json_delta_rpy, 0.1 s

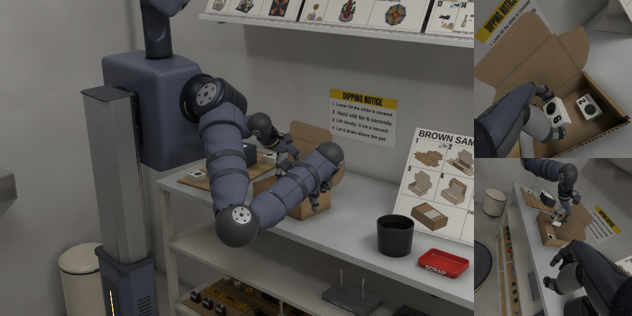R 291 -321 162, 9 11 -99, 57 81 14, 12, tips 16 28 125, 15 66 125, 7 44 74, -10 40 66, -21 39 60. L 469 -36 102, 0 1 -100, -100 -3 0, 53, tips 15 -11 124, 24 -78 125, 7 -78 125, -10 -42 57, -22 -42 51. Base. Camera -806 -1396 878, 58 73 -36, 77 -63 -4

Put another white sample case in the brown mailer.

{"left": {"position": {"x": 0.7, "y": -1.9, "z": -16.3}, "rotation": {"roll": -0.1, "pitch": 0.0, "yaw": -0.3}, "grip": 0.40}}
